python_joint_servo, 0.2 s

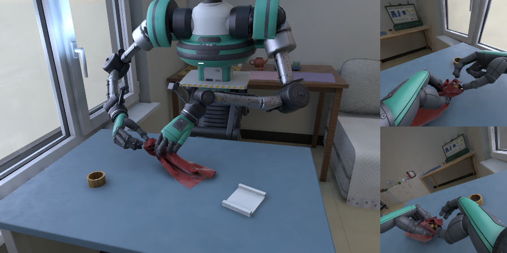R joints -2 55 -22 113 89 -16 25, 449 -137 88, 10 88 -46, 99 -11 0, 28, tips 15 25 124, 24 68 125, 7 68 125, -10 40 66, -21 39 59. L joints 31 23 -54 107 22 -58 60, 445 -77 60, -9 -48 -87, -99 17 1, 1, tips 14 -37 126, 24 -54 127, 7 -53 126, -10 -43 56, -22 -42 51. Torso joints 263. Base. Camera 1180 264 478, -88 -29 -39, -30 95 -3
right.servo_j([-0.037, 0.955, -0.382, 1.967, 1.560, -0.282, 0.443])
right.gripper.move(0.028)
right.move_thumb(0.015, 0.025, 0.124)
right.move_index(0.024, 0.068, 0.125)
right.move_middle(0.007, 0.068, 0.125)
right.move_ring(-0.010, 0.040, 0.066)
right.move_little(-0.021, 0.039, 0.059)
left.servo_j([0.539, 0.402, -0.938, 1.871, 0.387, -1.012, 1.048])
left.gripper.move(0.001)
left.move_thumb(0.014, -0.037, 0.126)
left.move_index(0.024, -0.054, 0.127)
left.move_middle(0.007, -0.053, 0.126)
left.move_ring(-0.010, -0.043, 0.056)
left.move_little(-0.022, -0.042, 0.051)
torso.move(0.263)
base.move(0.000, 0.000, 0.000)

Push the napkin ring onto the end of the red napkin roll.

right.servo_j([-0.037, 0.956, -0.383, 1.968, 1.553, -0.280, 0.448])
right.move_ring(-0.010, 0.041, 0.066)
left.gripper.move(0.000)
left.move_thumb(0.016, -0.056, 0.120)
left.move_index(0.022, -0.046, 0.123)
left.move_middle(0.006, -0.045, 0.123)
left.move_ring(-0.011, -0.042, 0.056)
left.move_little(-0.021, -0.042, 0.051)
